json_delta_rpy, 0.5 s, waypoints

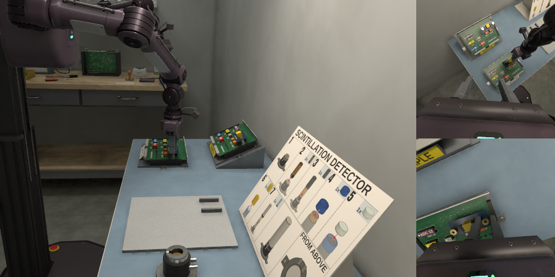R 484 -60 864, 0 -1 -100, -27 -96 1, 21. L 469 210 1139, 38 -33 -87, -65 -76 0, 60. Base. Camera 439 -1280 1321, 14 94 -32, 99 -13 4

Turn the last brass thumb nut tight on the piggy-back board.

{"right": {"position": {"x": -0.2, "y": 0.4, "z": 0.4}, "rotation": {"roll": 0.2, "pitch": 0.1, "yaw": 62.3}, "grip": 0.18}, "left": {"position": {"x": -0.2, "y": 0.3, "z": -0.3}}}
